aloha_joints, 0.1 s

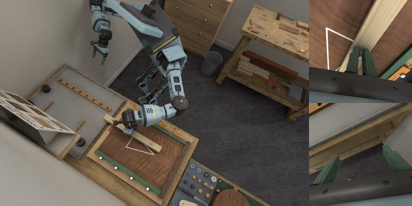R joints 125 40 -97 129 65 -74 -106, 473 -102 135, 50 18 -85, 34 -94 0, 90. L joints 118 74 -90 89 89 -96 -29, 473 526 105, -5 5 -100, -68 -73 0, 9. Torso joints 419. Base. Camera 616 908 1267, -28 -38 -88, -88 46 9
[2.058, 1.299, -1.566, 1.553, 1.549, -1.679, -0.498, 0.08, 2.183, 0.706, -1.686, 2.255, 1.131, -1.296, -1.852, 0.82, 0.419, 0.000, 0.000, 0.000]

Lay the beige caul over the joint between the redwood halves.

[2.040, 1.352, -1.542, 1.434, 1.521, -1.679, -0.668, 0.00, 2.182, 0.707, -1.687, 2.255, 1.131, -1.296, -1.852, 0.82, 0.419, 0.000, 0.000, 0.001]
